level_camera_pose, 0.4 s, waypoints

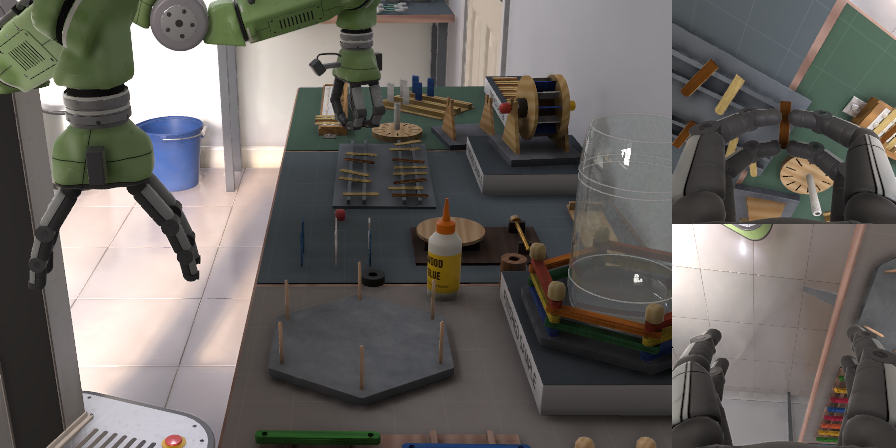R -223 374 792, 0 100 0, 99 0 11, 126, tips 18 -74 147, 18 74 147, -18 74 147, -18 -74 147. L 33 461 1556, 0 100 0, -43 0 90, 5, tips 18 11 130, 18 -10 131, -18 -11 131, -18 11 131. Base. Camera 503, 0 39 92, 100 1 0
R444593448500600500599500511126t500500500i500500500m500500500r500500500 L508615639500600500457500590005t500500500i500500500m500500500r500500500 B500500500

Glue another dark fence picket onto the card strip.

L504614652500600500406500533000t500497498i500506497m500506497r500494496 B499500500
